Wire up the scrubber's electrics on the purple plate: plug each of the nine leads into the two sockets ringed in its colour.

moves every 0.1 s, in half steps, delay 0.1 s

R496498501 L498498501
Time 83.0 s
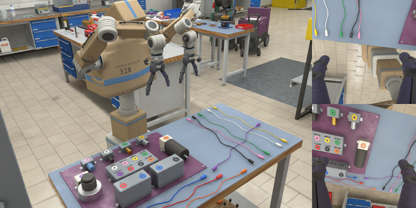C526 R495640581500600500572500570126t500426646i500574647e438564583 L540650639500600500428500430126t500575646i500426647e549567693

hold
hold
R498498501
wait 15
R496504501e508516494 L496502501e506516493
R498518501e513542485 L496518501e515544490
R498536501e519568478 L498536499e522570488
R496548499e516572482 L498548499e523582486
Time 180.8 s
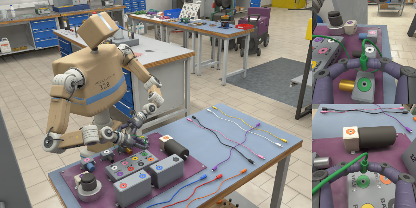C526 R477702548578550536542500409007t500488630i500512631e371681530 L442703569433533433429500571006t500512629i500489630e486673671

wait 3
R496504501 L504502507
R492512500499500498500 L507512510
R490524499497500497500 L511524512
R490532497497500497500 L509532511
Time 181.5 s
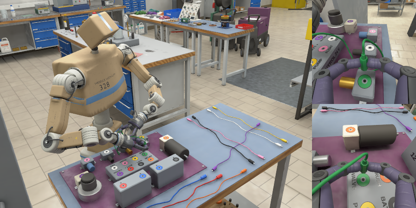C526 R476704548579550536542499409007t500488630i500512631e370682530 L443705570433533433429500571006t500512629i500489630e486673672

R494528498 L506528508498500499500
R498520501 L503520505
R497514503 L499514504
R497512503 L499514504
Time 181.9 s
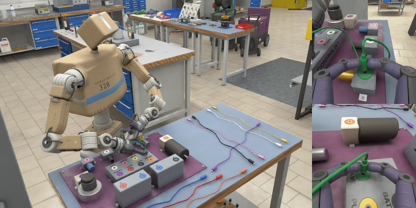C526 R475710548579549536542498409007t500488630i500512631e367683533 L445711571433533433429501571006t500512629i500489630e485674672

R499508502 L499510504
R499508502 L499506502
R499508502 L499508502
R499508502 L499510502
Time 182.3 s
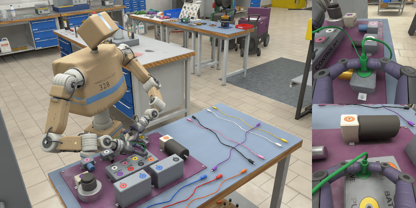C526 R475712548580549536542498409007t500488630i500512631e367684534 L444712571433533433430501571006t500512629i500489630e485674672

R499510502 L499512504
R498512501 L499512504
R498512501 L501514504
R499512502 L501516504
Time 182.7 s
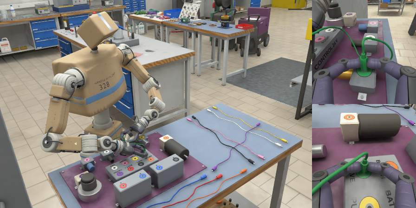C526 R475713548580549536542498409007t500488630i500512631e367684534 L444713571433532433430501571006t500512628i500489630e484674671

R499514502 L499516502
R499516502 L499514502
Lt500479483i500533470
L499514504
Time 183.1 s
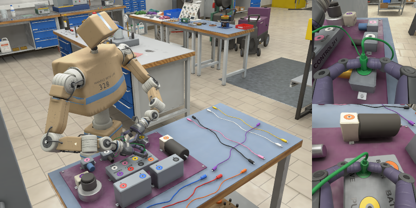C526 R475713548580548536542497409007t500488629i500512631e367684535 L444714571433532433430501571006t500512628i500489630e484674671

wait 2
R499512502 L499512504t500483488i500528479
R499508502500500500500t500517488i500472478 L499508504t500494497i500512495
R499504502t500503496i500491493 L499504504500500500500t500501500i500500501
R498498501t500492501i500507500 L499500504t500503500i500498500
R490488499497498503500t500490501i500510500 L502490507503500497500t500505500i500496500
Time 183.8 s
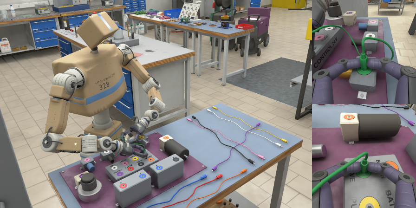C526 R475713547580548536542497409007t500487629i500511630e367685535 L445714571433533433429501571008t500513628i500488630e484674671

R479472494494496507500t500490502i500512501 L507474512509500490500t500510502i500490499
R464448487491492516500t500495501i500507501 L518454524520502481500t500509501
R454428480487490523500t500499500i500502500 L526440533529502471500t500504501i500494500
R445418475484488527500t500501500e511406414 L534430535533502466500
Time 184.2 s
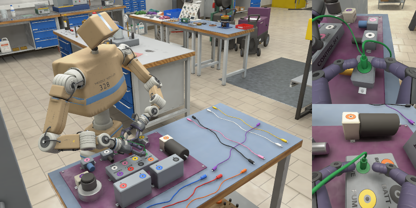C526 R472708546576554536545497411028t500477630i500522630e366680529 L446710574436542436430501571025t500522630i500480630e488672673

R441416472483486528500i500499500e506376408 L535428537535502465500
R439416472484482527500t500501500e502358415 L537426538536502463500t500499500
R448424472486476521500e502366438 L535428537535504465500i500501500e527372452
R468436474487462502500e497396462 L540432541529504473500e525372470
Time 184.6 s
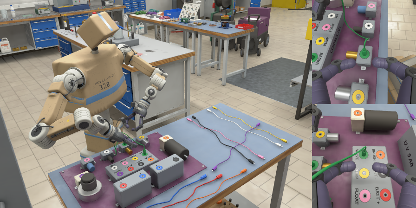C526 R460693540561571535554495416027t500478630i500521630e367657512 L454697581449570450431501572027t500522630i500478630e497655668

R489448472488450484500e501438482 L547438547519504485500e529388500
R505458468486444469500 L564456560509504496500e540420543
R511462464486446463500e510484495 L575474572502502507500e545454574
R507466460483450458500e506482495 L579488579500498513500e541478589
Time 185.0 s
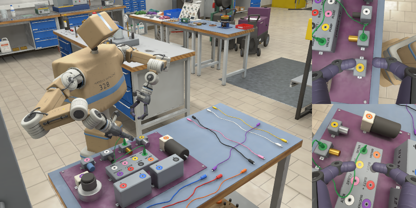C526 R457682534554571546576483437026t500478630i500521630e366642507 L464686590458582462432499573026t500522630i500479630e504634669

R498466456481456457500e501482496 L576490583500496513500e530492588
R482468449479460456500 L573490584501492511500e525496586
R469468443477462456500 L573492586502490509500e518496589
R462470443475468457500 L568490582500488506500e515482586
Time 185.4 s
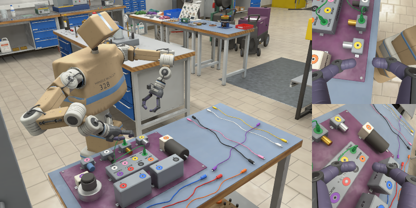C526 R457675524557560556582453467026t500478630i500521630e366638506 L480684607453579460430494571026t500522630i500479630e511631689

R459474448476476462500 L559490576501490504500e508480573
R465484463479484471500 L542492556499492504500
R475490478485490481500 L527494537499494502500
R488496492 L513498518
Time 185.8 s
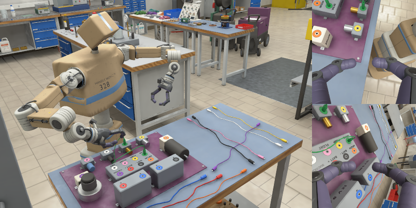C526 R449670513562553558570429491026t500478630i500521630e361632507 L493682621453577456425492566026t500522630i500479630e513629705

R496498501497498497500
R499498504
hold
hold
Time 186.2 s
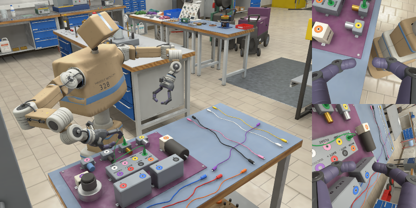C526 R448670511563552557567426495026t500478630i500521630e360632507 L495682623453577456424491565026t500522630i500479630e513629707

hold
R498498508
R497498510 L497498503
hold
hold
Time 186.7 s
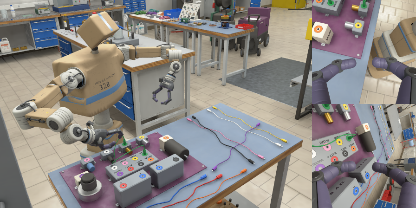C526 R448670512563553557567426495026t500478630i500521630e360631507 L494682623454577456424491565026t500522630i500479630e513629707

hold
B501501504
B505505515
B511510531
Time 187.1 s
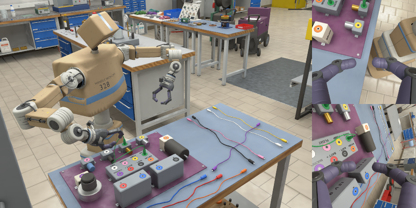C526 R449670512562553558567426495026t500478630i500521630e360631507 L495682624454577456424491564026t500522630i500479630e513629708

L503500505 B517516547
B522520558
B525523568
B526525574
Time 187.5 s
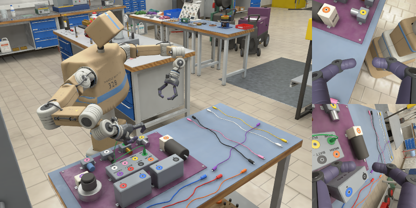C526 R477670523554553566567426505026t500478630i500521630e385631505 L506682640460577450416491553026t500522630i500479630e512629723

B526526575
B524524569
B522521561
B518518551
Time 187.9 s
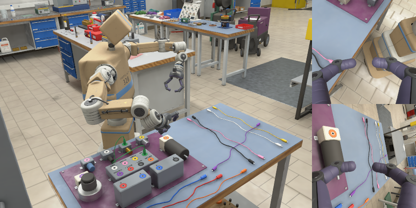C526 R513670546539553575564426518026t500478630i500521630e426631509 L518682666472577442407491534026t500522630i500479630e507629748

B513512535
B507506519
B505501511
B509500517
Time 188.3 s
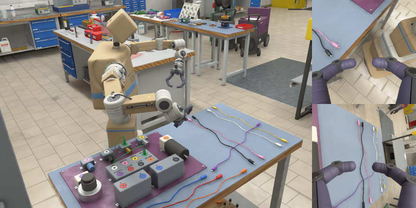C526 R528670558532553579563426524026t500478630i500521630e448631515 L522682679477577440404491526026t500522630i500479630e502629762

B518500533
B527500549
B534500561
B538501570
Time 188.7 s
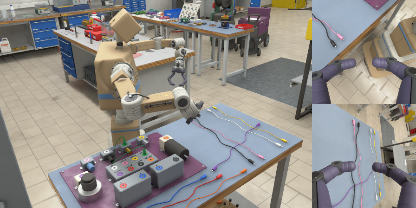C526 R545670569524553582560426530026t500478630i500521630e468632517 L527682688483577438402491516026t500522630i500479630e500629767

B540502573
B540502574
B537501568
B532501559
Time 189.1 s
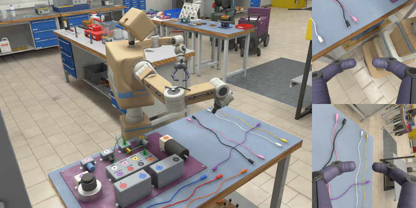C526 R578670595506553585552426542026t500478630i500521630e511631529 L535682708496577436401491495026t500522630i500479630e492629780

B525500546
B517500531
hold
hold
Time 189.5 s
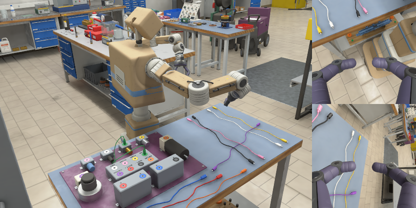C526 R593670613496553585547426548026t500478630i500521630e538631541 L538682720504577436402491484026t500522630i500479630e485629788

hold
hold
hold
R497506489497498495500 L497498512498498499500
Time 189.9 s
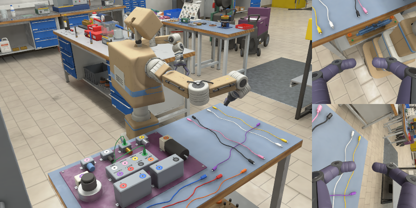C526 R593670613497553585547426548026t500478630i500521630e539631542 L537682720504577436402491484026t500522630i500479630e485629788

R497514466493498488500 L494496521496496499500
R500528435488496478500 L489494538494494498500
R501540411484494470500 L487494552495490496500
R502548394480494463500 L484494562495488496500
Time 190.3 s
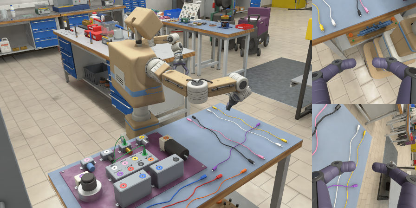C526 R594675604501557582538424553026t500478630i500521630e537628540 L536682725506575434402492481026t500522630i500479630e482629790

R502550388478492460500 L483492566497488497500
R500548385476490460500 L480490567496488499500
R501548384474488459500 L480490569496486499500
R496542384473488459500 L478490567499486498500
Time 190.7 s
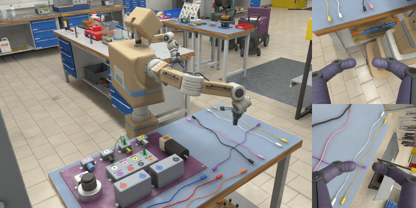C526 R596686580513567573513426566026t500478630i500521630e531619537 L533680738514573433404493472026t500522630i500479630e471630796

R493540383470486460500 L476490568499486498500
R491538383468486461500 L475490565499486498500
R490538386467484463500 L475490564499486498500
R490538386465482463500 L475490565499484496500
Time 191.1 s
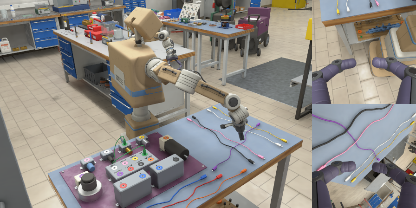C526 R595695556526575561486441579026t500478630i500521630e526615536 L529679752522572434407494463026t500522630i500479630e460629800

R488540390463478464500 L475490565499484496500
R486542392458476467500 L472488567499484496500
R484546397455472470500 L473488565499484496500
R485548410455472474500 L474490559500484494500
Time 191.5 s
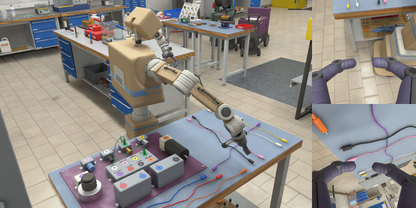C526 R593704532536582545461470587026t500478630i500521630e525616535 L524677765532570437412497452026t500522630i500479630e449629802

R485548425458472479500 L476490553500484494500
R488540449468480487500 L482492541501488496500
R493530473481488492500 L486494527501492498500
R498516491
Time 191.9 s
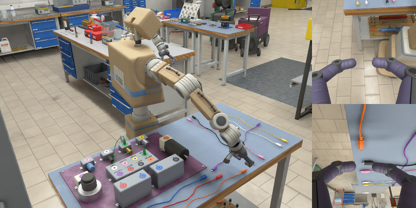C526 R591713518540586530443498582026t500478630i500521630e526620535 L521675775540569440417500444026t500522630i500479630e440628803

R498504499496498499500
R496498501498500499500
hold
hold
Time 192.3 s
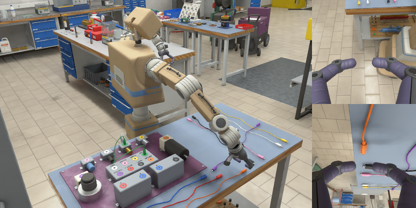C526 R591715517541587529442500581026t500478630i500521630e526622535 L520675776541569441418500443026t500522630i500479630e438628803

L498498501
hold
R500496500
R504496501
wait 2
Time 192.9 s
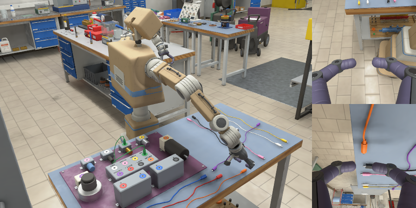C526 R592715517541587529442500581026t500478630i500521630e527622535 L520675776541569441418500443026t500522630i500479630e439628803

hold
R499506502
R501516504500502500500
R503530505
R503538503500504500500
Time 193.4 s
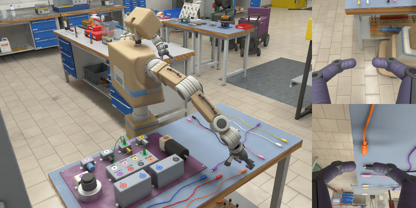C526 R592717518541587529442500582026t500478630i500521630e527623535 L520675776541569441418500443026t500522630i500479630e439628803

R501542502
R499536502
R498524501
R496514501
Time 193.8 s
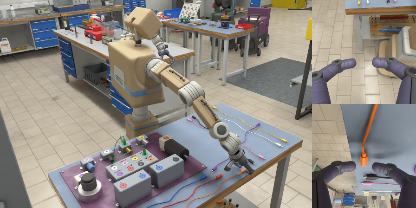C526 R593725518541587528444500583026t500478630i500521630e530630536 L520675776541569441418500443026t500522630i500479630e439628803

hold
hold
hold
Rt500504500i500495500
hold
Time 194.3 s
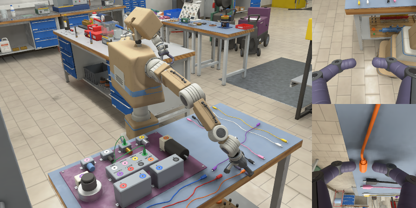C526 R593727518541587528444500583026t500478630i500521630e531632537 L520675776541569441418500443026t500522630i500479630e439628803

Rt500504500i500495500
Rt500503500i500495500
Rt500503500i500495500
Rt500503500i500495500
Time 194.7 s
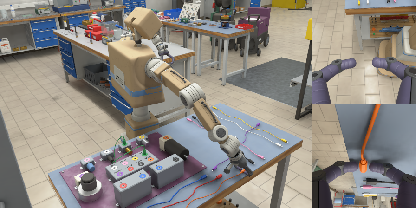C526 R593727518541587528444500583016t500483630i500516631e531632537 L520675776541569441418500443026t500522630i500479630e439628803

R498498499t500504500i500495500
Rt500499500i500498500
Rt500508494i500486491
Rt500517487i500474479
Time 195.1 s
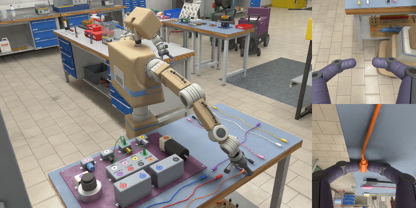C526 R593727518541587528444500583010t500486631i500512631e531632537 L520675776541569441418500443026t500522630i500479630e439628803

Rt500523481i500468469
Rt500522483i500468471
R498486499502500499500t500523483i500467470
R500470500505502497500
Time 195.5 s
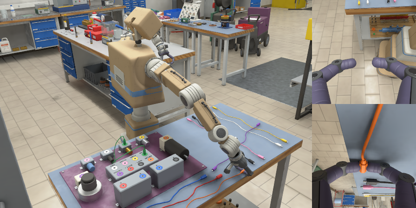C526 R593727518541587528444500583008t500487629i500511630e531632537 L520675776541569441418500443026t500522630i500479630e439628803

R507444506512506495500i500466469
R516416523521510492500
R527398541532514491500 L498498501499500498500
R535396558538516490500
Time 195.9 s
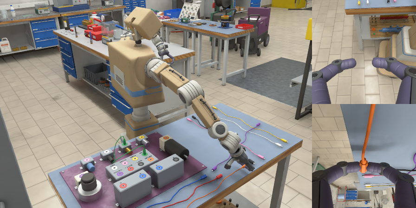C526 R595717520545583533447495585007t500487629i500511630e528627535 L520675776541569441418500443026t500522630i500479630e439628803

R538400569545518490500
R538402576548518491500 L498500499
R536404577548516493500
R536402577548514493500 L498498499501498498500
